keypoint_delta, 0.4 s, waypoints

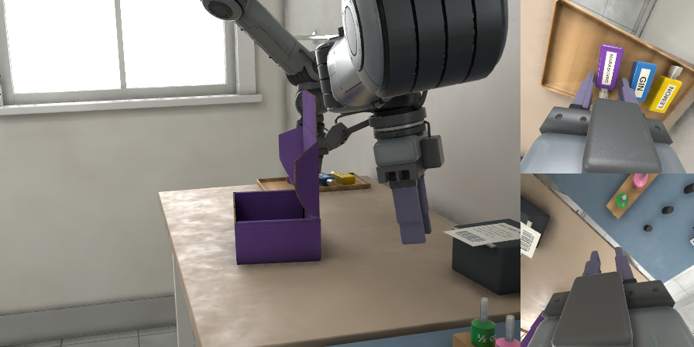R 190 244 768, 16 98 -7, -41 1 -91, 30. L 102 357 1566, -10 97 23, 92 0 40, 46. Base. Camera 1182, -1 21 98, 100 3 0

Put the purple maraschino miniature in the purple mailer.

R500500500 L501501500466499486532499514 B500500500
